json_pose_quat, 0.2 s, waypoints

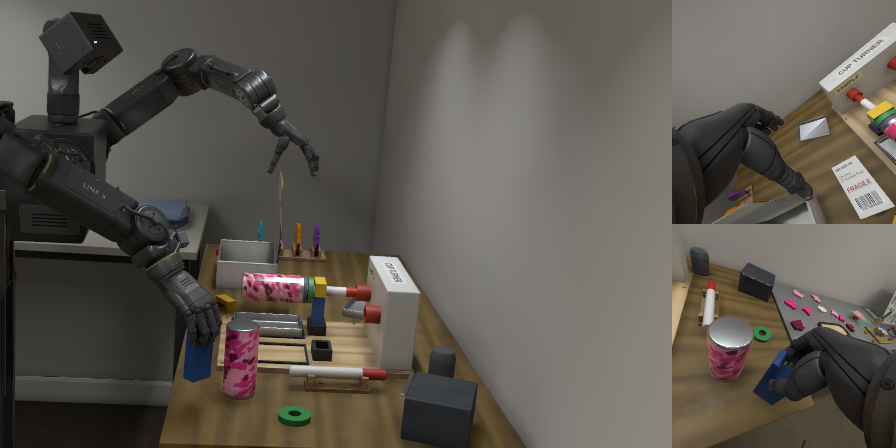R 349 -467 129, 16 18 -97, 72 -69 -1, 19, tips 14 23 104, 18 55 105, 3 54 105, -11 53 102, -23 51 91. L 548 52 334, 0 0 -100, -100 0 0, 81, tips 13 10 103, 18 -89 104, 3 -90 105, -11 -90 102, -24 -88 86. Base. Camera 306 -1777 624, 19 96 -22, 98 -17 9
{"right": {"position": [0.349, -0.467, 0.129], "rotation": [0.053, -0.914, -0.387, -0.112], "gripper": 0.019, "thumb": [0.014, 0.023, 0.104], "index": [0.018, 0.055, 0.105], "middle": [0.003, 0.054, 0.105], "ring": [-0.011, 0.053, 0.102], "little": [-0.023, 0.051, 0.091]}, "left": {"position": [0.548, 0.052, 0.334], "rotation": [0.000, 0.707, -0.707, -0.001], "gripper": 0.081, "thumb": [0.013, 0.010, 0.103], "index": [0.018, -0.089, 0.104], "middle": [0.003, -0.090, 0.105], "ring": [-0.011, -0.090, 0.102], "little": [-0.024, -0.088, 0.086]}, "base": [0.000, 0.000, 0.000]}

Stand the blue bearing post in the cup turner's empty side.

{"right": {"position": [0.339, -0.461, 0.131], "rotation": [0.060, -0.909, -0.396, -0.110], "gripper": 0.004, "thumb": [0.014, 0.045, 0.097], "index": [0.017, 0.041, 0.100], "middle": [0.003, 0.049, 0.103], "ring": [-0.011, 0.051, 0.101]}}
